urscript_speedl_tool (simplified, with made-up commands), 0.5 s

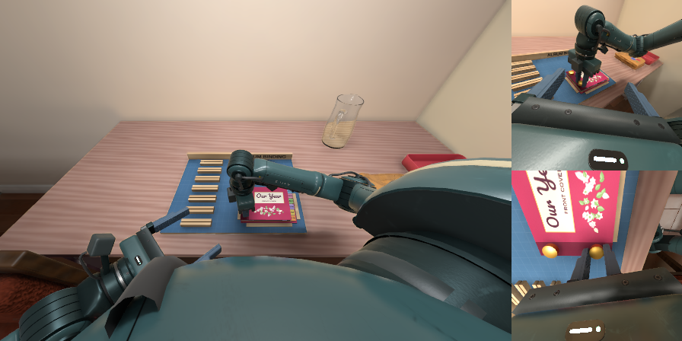R -37 504 299, 0 100 1, 22 1 -98, 24. L -122 349 156, 68 20 70, 72 -1 -70, 110. Base. Head -27 46. Camera 1332, 0 72 69, 100 0 0

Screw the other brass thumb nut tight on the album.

right: speedl(in_tool([0.000, 0.000, 0.000, 0.01, -0.01, 0.00]), a=5)
right: rq_move(173)
left: speedl(in_tool([0.000, 0.000, 0.000, 0.00, 0.00, 0.00]), a=5)
left: rq_move(0)
set_base([0.000, 0.000, 0.000])
set_head([0.00, 0.00])
